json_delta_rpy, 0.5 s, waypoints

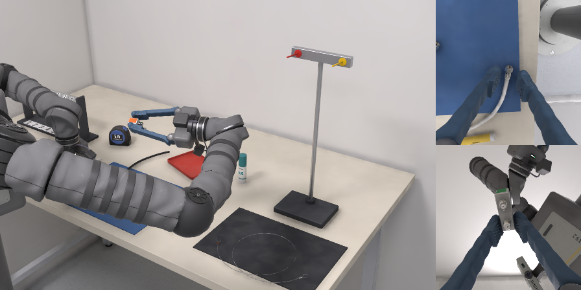R 450 -58 285, -53 85 0, -69 -44 -58, 16. L 338 118 30, 0 0 -100, -100 0 0, 25. Camera -255 -1172 886, 59 67 -46, 74 -67 -1

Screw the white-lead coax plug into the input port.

{"right": {"position": {"x": 0.0, "y": 0.0, "z": 0.1}, "grip": 0.00}, "left": {"position": {"x": 0.4, "y": 0.0, "z": -19.0}, "rotation": {"roll": -0.1, "pitch": -0.1, "yaw": 0.0}, "grip": 0.07}}
